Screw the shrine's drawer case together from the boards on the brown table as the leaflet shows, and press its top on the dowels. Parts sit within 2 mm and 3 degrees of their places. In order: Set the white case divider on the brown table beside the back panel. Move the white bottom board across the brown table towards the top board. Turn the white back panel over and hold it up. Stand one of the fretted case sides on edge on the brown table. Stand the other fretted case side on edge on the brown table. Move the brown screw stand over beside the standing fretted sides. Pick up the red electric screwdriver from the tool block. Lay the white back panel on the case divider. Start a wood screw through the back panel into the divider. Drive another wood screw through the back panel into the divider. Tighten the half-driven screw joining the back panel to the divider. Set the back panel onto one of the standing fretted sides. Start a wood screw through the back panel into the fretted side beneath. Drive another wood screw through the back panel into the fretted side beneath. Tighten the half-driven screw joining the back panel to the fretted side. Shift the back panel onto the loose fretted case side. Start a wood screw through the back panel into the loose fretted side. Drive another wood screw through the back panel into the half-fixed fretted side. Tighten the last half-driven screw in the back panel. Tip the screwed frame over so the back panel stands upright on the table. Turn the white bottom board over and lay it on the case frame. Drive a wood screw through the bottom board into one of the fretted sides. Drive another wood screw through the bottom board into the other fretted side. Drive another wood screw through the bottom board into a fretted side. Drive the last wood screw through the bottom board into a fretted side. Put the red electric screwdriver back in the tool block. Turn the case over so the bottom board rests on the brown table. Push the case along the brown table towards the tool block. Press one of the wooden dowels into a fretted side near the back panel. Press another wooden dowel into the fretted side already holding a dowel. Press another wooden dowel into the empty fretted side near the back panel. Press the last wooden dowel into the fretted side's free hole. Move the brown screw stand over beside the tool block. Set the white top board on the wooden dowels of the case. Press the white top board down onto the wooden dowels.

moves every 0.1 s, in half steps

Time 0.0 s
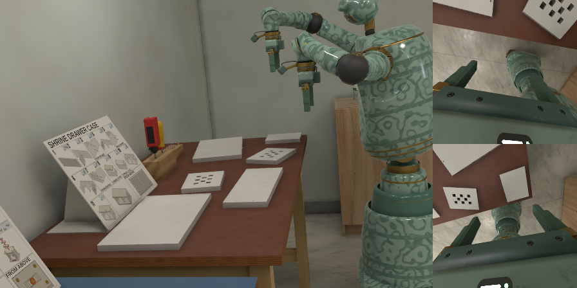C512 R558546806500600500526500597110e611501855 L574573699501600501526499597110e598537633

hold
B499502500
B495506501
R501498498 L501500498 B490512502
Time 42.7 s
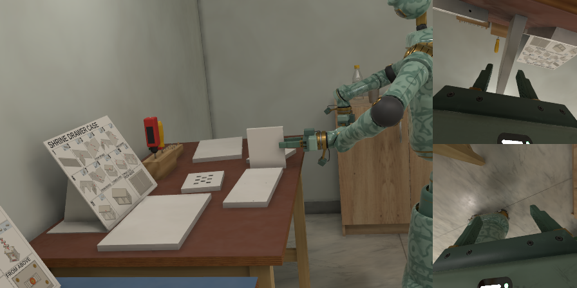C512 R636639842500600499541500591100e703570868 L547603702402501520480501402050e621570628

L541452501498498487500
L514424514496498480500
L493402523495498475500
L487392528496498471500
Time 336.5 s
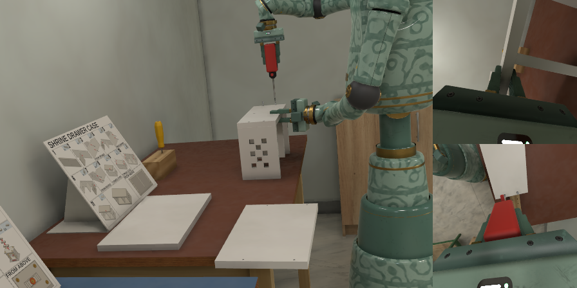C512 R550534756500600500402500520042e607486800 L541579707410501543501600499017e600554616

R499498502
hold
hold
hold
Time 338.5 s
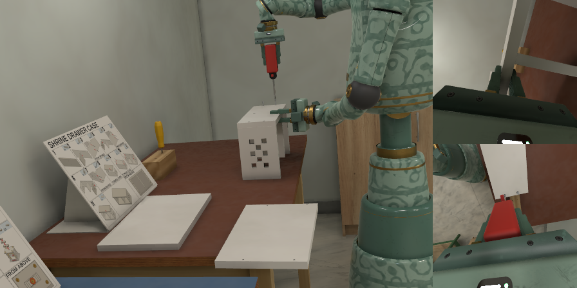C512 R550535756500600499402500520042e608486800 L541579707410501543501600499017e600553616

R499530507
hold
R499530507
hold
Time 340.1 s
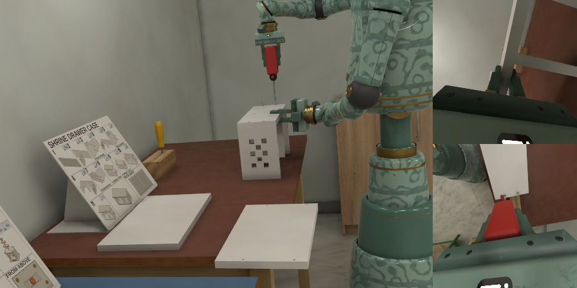C512 R551537756499600499402500519042e609487800 L541579707410501543501600499017e600553616

R498528506
hold
R500528506
R500528506
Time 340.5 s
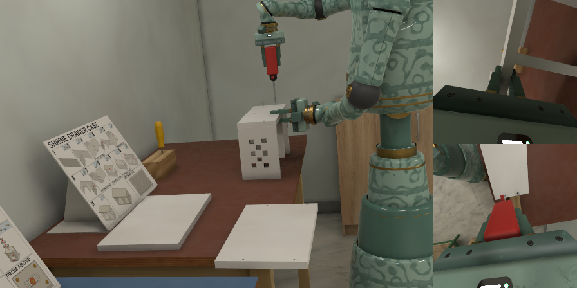C512 R551537756500600499402500519042e608487800 L541579707410501543501600499017e600553616

R500530506
hold
R500530506
R500530506
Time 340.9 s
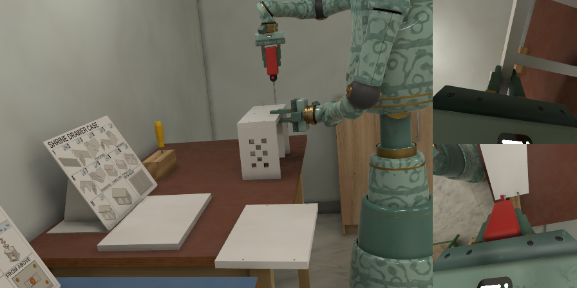C512 R551538756499600499402499519042e609487800 L541579707410501543501600499017e600553616

R500530506
R500532506
hold
hold
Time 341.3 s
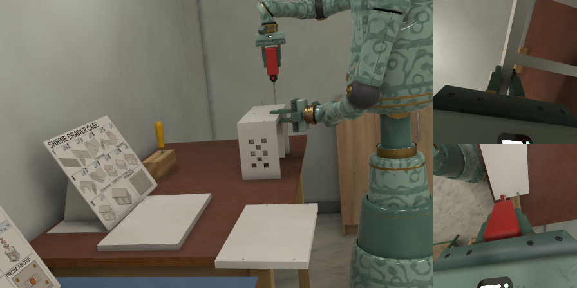C512 R551538756499600499402499519042e609488800 L541579707410501543501600499017e600553616

hold
hold
R500530506
R500532506
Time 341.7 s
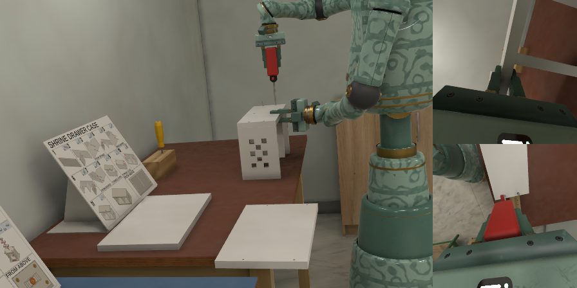C512 R551538756499600499402499519042e609488800 L541579707410501543501600499017e600553616

hold
hold
hold
R499530507
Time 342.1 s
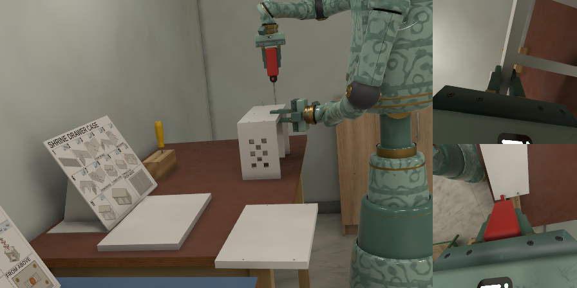C512 R551539756499600499402499519042e609488800 L541579707410501543501600499017e600553616

R500532506
hold
hold
hold
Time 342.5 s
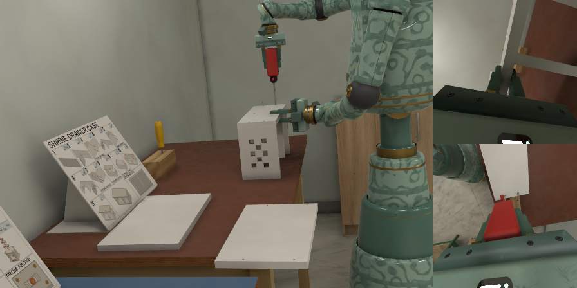C512 R551539756499600499402499519042e609488800 L541579707410501543501600499017e600553616

R499532507
hold
hold
R500532506
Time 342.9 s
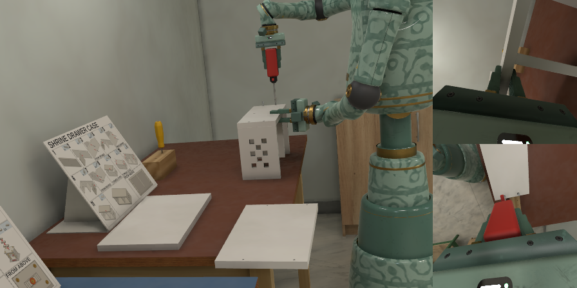C512 R551539756499600499402499518042e609488800 L541579707410501543501600499017e600553616

hold
hold
hold
R500532506
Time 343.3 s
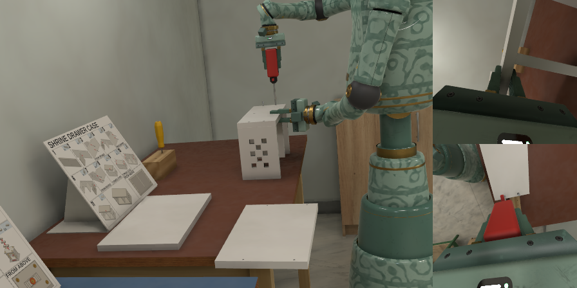C512 R551539756499600499402499519042e609488800 L541579707410501543501600499017e600553616

hold
hold
hold
hold
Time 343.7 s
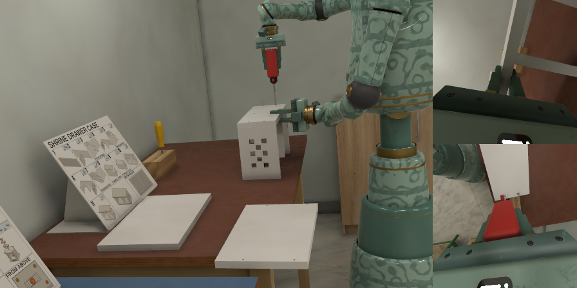C512 R551540756499600499402499518042e609488800 L541579707410501543501600499017e600553616

R500532506
hold
hold
hold
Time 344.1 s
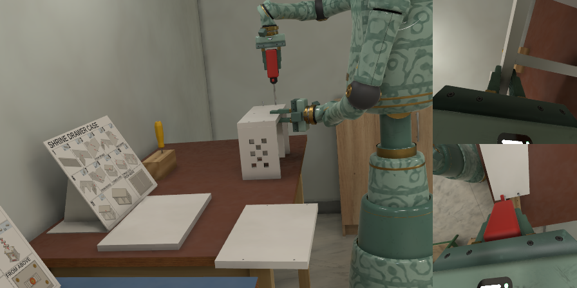C512 R551540756499600499402499518042e609488800 L541579707410501543501600499017e600553616

hold
R499532507
hold
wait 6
R500518506
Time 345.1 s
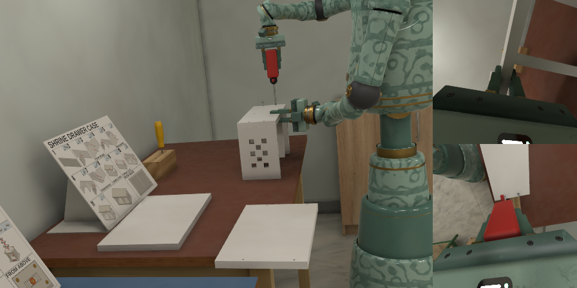C512 R551540756499600499402499517042e609489800 L541579707410501543501600499017e600553616

R499502507
R491480508
R479460509
R457464511
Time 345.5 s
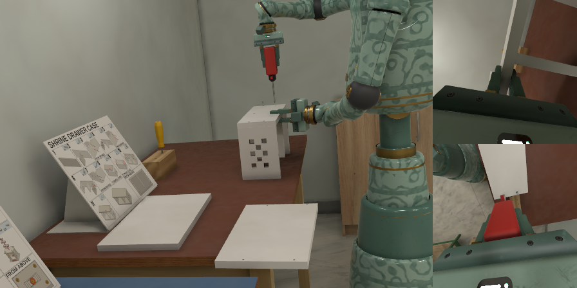C512 R549536757500600499402500520042e607487800 L541579707410501543501600499017e600554615

R441482513
R448498511 L501522498
R467502508
R483502504
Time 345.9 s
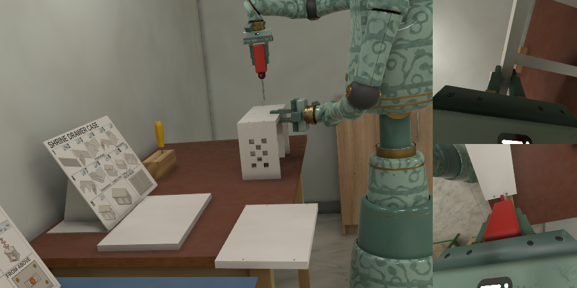C512 R539534759500600500402501520042e601487797 L541579707410501543501600499017e600554616

hold
hold
hold
R497500497
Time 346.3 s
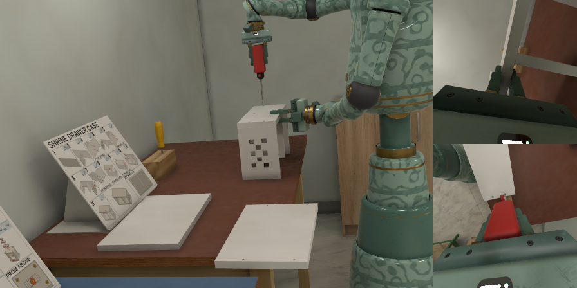C512 R538534759500600500402500520042e600487796 L541579707410501543501600499017e600554616

R494504495
R494506495
R497508497
hold
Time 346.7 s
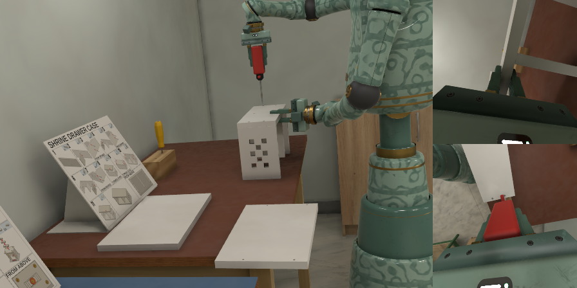C512 R538535758500600500402500520042e599487796 L541579707410501543501600499017e600554616

R499504502
hold
hold
R499506502
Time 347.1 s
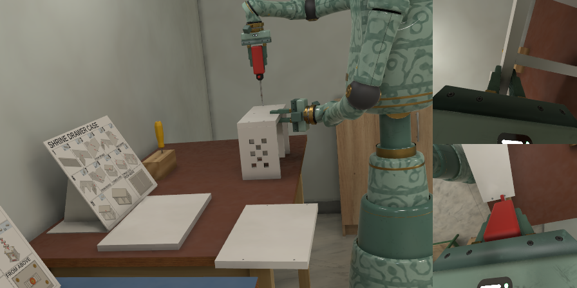C512 R538535758500600500402500520042e599487796 L541579707410501543501600499017e600554616

hold
R500508503
hold
hold
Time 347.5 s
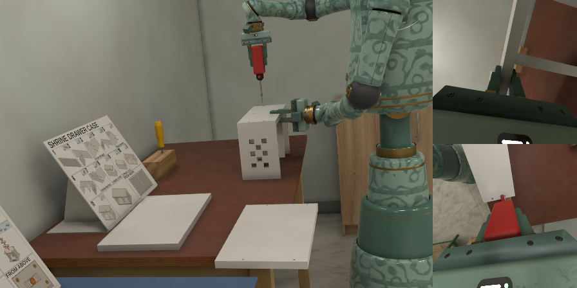C512 R538535758500600500402500520042e599487796 L541579707410501543501600499017e600554616

hold
hold
hold
hold
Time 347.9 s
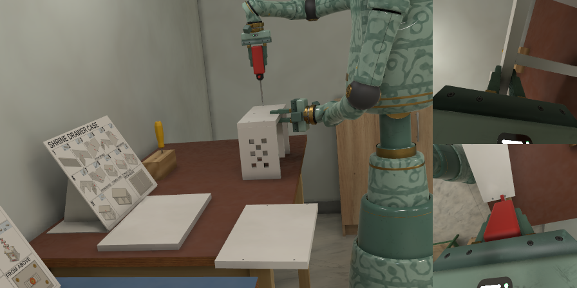C512 R538535758500600499402500520042e599487796 L541579707410501543501600499017e600554616

hold
hold
hold
hold
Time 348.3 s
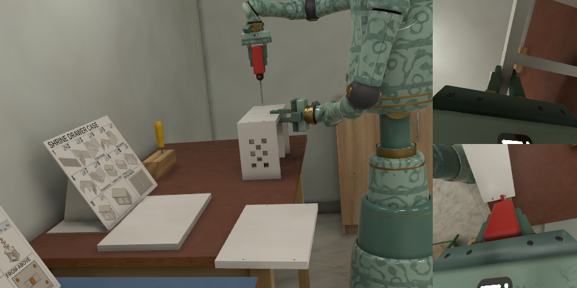C512 R538535758500600499402500520042e599487796 L541579707410501543501600499017e600554616

R497508503
R496506505
R496506502
hold
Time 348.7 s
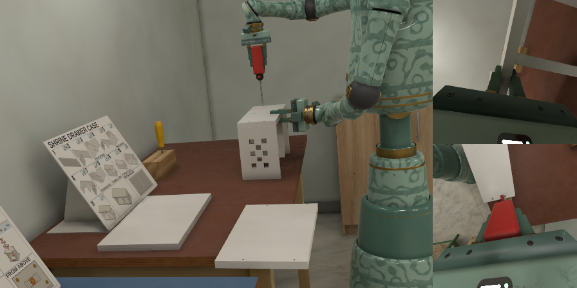C512 R538535758500600500402500520042e599487795 L541579707410501543501600499017e600554616

R500506500
hold
R503506503
R502506504
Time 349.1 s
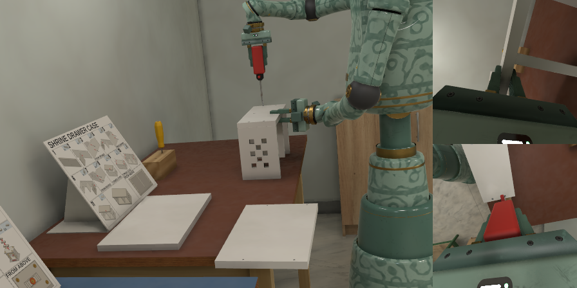C512 R538535758499600500402499520042e599487796 L541579707410501543501600499017e600554616

hold
R499506504
R498506506
hold
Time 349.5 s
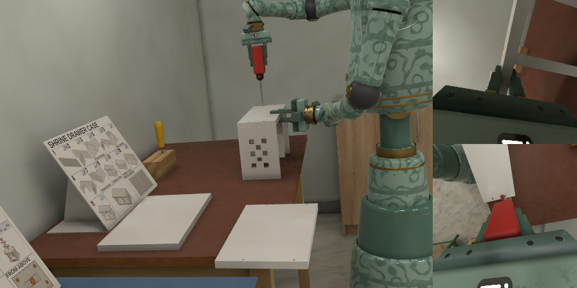C512 R538535758500600499402500520042e600487796 L541579707410501543501600499017e600554616

R497508503
R496506502
hold
R499506502
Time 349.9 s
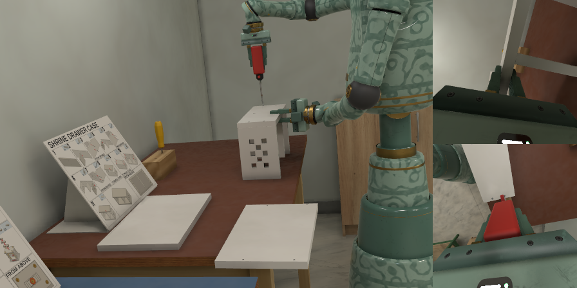C512 R537535758500600500402500520042e599487796 L541579707410501543501600499017e600554616

hold
hold
hold
R500500503
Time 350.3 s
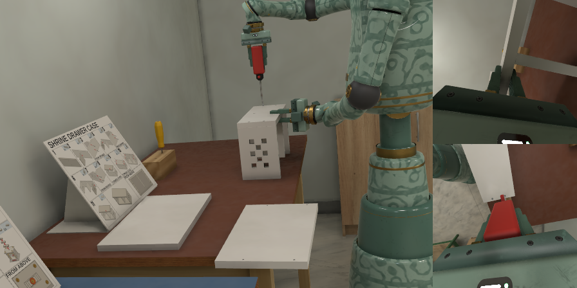C512 R538535758500600500402500520042e599487796 L541579707410501543501600499017e600554616

R500496503
R499490502
R499486502
R499488502
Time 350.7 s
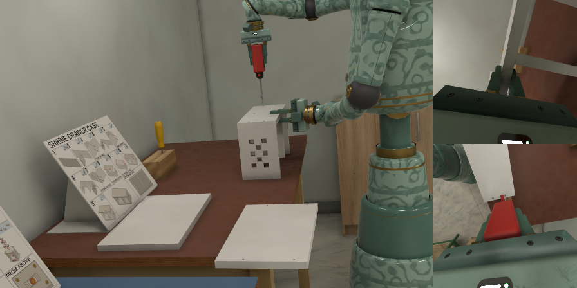C512 R538533758500600500402500520042e599486796 L541579707410501543501600499017e600554616

hold
hold
hold
R499506502
R499512502
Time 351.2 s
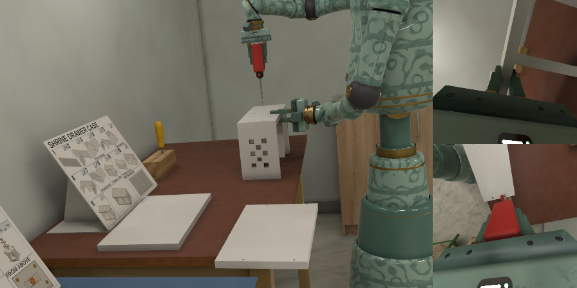C512 R538534758500600500402500520042e599486796 L541579707410501543501600499017e600554616

R499512502
R497510503
hold
R500506503
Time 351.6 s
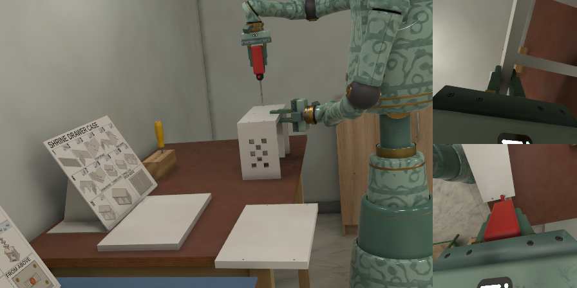C512 R538535758500600500402500520042e599487796 L541579707410501543501600499017e600554616

hold
hold
hold
hold
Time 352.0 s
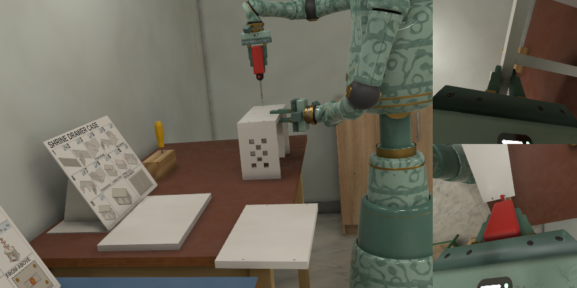C512 R538535758500600500402500520042e600487796 L541579707410501543501600499017e600554616

R500508503
hold
hold
hold
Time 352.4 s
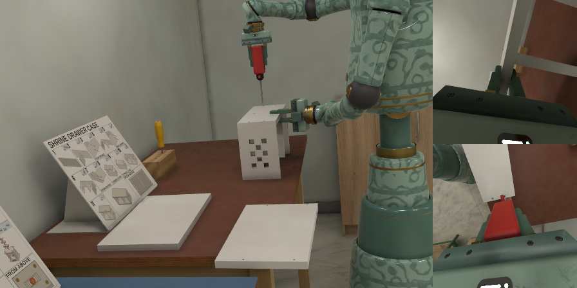C512 R538535758500600500402500520042e600487796 L541579707410501543501600499017e600554616

hold
hold
hold
R497504500
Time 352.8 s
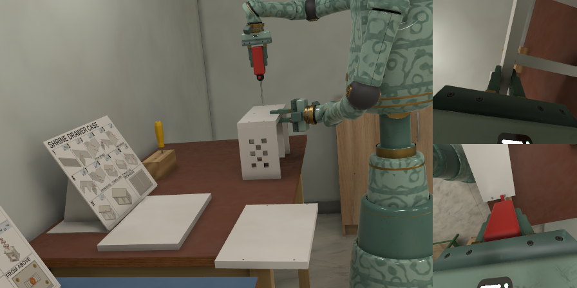C512 R538536758500600500402500520042e600487796 L541579707410501543501600499017e600554616

R497506500
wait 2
R499508502
R499514502
R500520503
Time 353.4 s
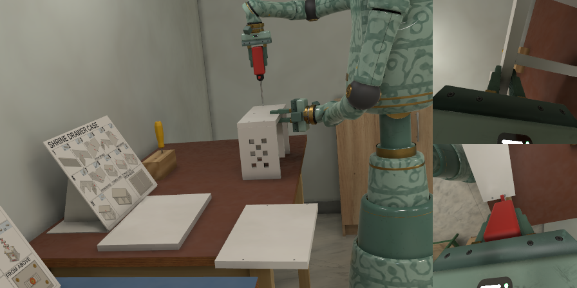C512 R538536758500600500402500520042e599487796 L541579707410501543501600499017e600554616

R499526504
R500528506
R500530506 L501524498
R500532506
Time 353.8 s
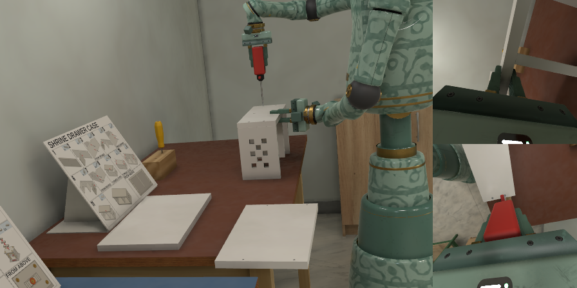C512 R538536758499600500402499520042e600488796 L541579707410501543501600499017e600553616

hold
hold
hold
hold
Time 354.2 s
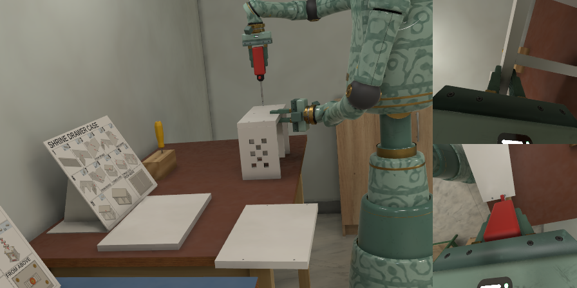C512 R538536758499600500402499519042e600488796 L541579707410501543501600499017e600553616

R499532504
hold
hold
hold
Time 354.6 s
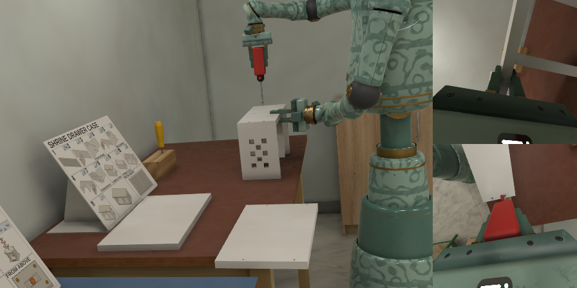C512 R538537758499600500402499519042e600488796 L541579707410501543501600499017e600553616

hold
hold
hold
R500528506
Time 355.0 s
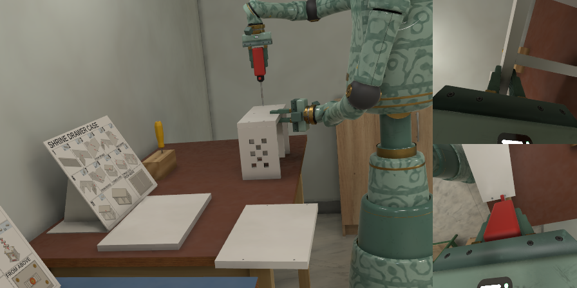C512 R538537758499600500402499519042e600488796 L541579707410501543501600499017e600554616

R500530506
R500530506
R500532506
hold
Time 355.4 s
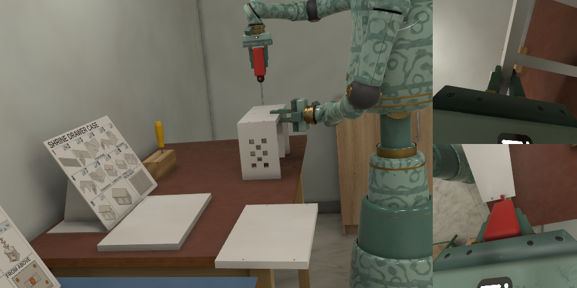C512 R538537759499600499402499519042e601489796 L541579707410501543501600499017e600553616

R500532506
hold
R500532506
hold
